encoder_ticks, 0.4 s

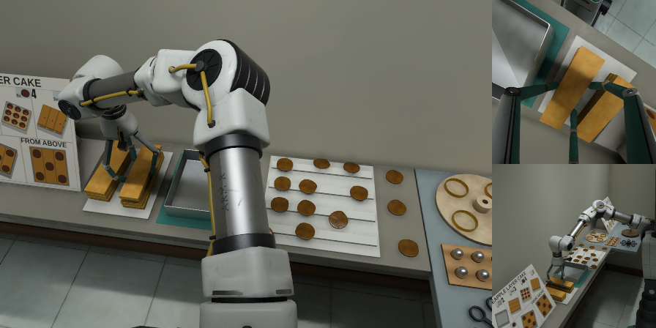R joints 118 -6 -119 82 119 -65 -11, 585 161 860, 0 -1 -100, 6 100 -1, 69, tips 0 -42 199, 34 20 199, -35 19 199. Torso joints 276. Base. Camera 8 -210 1610, 64 9 -77, 11 -99 -2
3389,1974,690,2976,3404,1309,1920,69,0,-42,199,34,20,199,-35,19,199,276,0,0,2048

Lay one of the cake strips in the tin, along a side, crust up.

3438,2010,664,3038,3437,1339,2062,54,0,-37,199,32,17,198,-34,16,198,277,0,0,2048
